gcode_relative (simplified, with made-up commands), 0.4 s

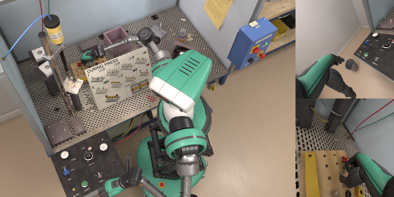R 499 -615 40, 4 -3 -100, 85 -52 5, 9, tips 15 30 124, 15 64 125, 7 43 74, -10 40 66, -22 39 59. L 410 314 254, 0 0 -100, -100 0 0, 96, tips 15 12 123, 21 -106 124, 4 -106 125, -13 -107 122, -28 -104 102. Base. Camera 366 724 1758, -12 -50 -86, -99 17 4

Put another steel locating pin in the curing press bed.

T1 G91 G1 X0.1 Y-0.5 Z-1.2 A0.0 B0.0 C0.0 S3.2
T1 M100 (thumb) 0.0 4.7 0.0
T1 M100 (index) 0.0 -4.9 0.7
